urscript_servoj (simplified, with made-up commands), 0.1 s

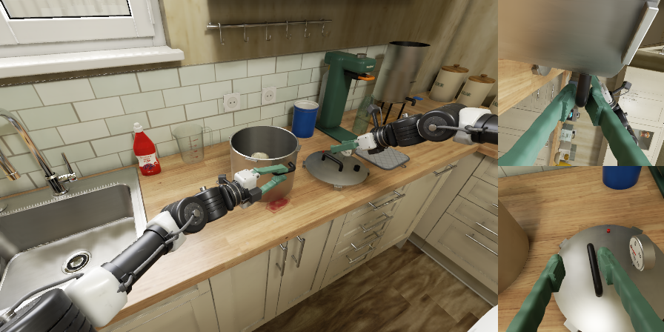R joints 114 83 -103 86 -25 1 -90, 674 -677 147, 78 4 -62, 6 -100 1, 44. L joints 84 -18 -73 41 -14 19 -43, 629 -383 160, 18 -98 -7, 1 -7 100, 13. Torso joints 488. Camera 182 -41 590, 72 -37 -59, -46 -89 0
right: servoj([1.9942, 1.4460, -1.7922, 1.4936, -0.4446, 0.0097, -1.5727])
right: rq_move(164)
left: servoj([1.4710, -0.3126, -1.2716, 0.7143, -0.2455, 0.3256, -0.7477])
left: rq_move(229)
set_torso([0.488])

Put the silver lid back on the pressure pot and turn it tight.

right: servoj([1.9225, 1.4358, -1.8159, 1.4149, -0.3223, 0.1022, -1.5975])
left: servoj([1.4726, -0.3123, -1.2723, 0.7148, -0.2476, 0.3253, -0.7474])
left: rq_move(255)
